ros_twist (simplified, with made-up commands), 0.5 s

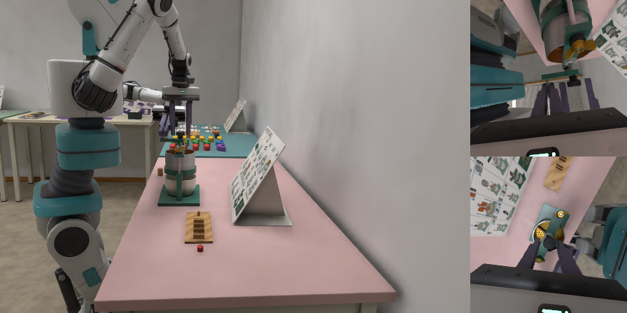R 359 -41 253, 0 0 -100, -100 9 0, 45. L 298 -24 252, -41 -83 -39, 90 -44 0, 7. Base. Camera -61 -1310 474, 45 87 -23, 89 -45 4

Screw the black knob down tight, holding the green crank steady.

right_twist: {linear: {x: 0.000, y: 0.001, z: 0.000}, angular: {x: 0.00, y: 0.00, z: 0.56}}
right_gripper: {position: 0.040}
left_twist: {linear: {x: 0.000, y: 0.000, z: 0.000}, angular: {x: 0.00, y: 0.00, z: 0.00}}
left_gripper: {position: 0.000}
cmd_vel: {linear: {x: 0.000, y: 0.000}, angular: {z: 0.000}}
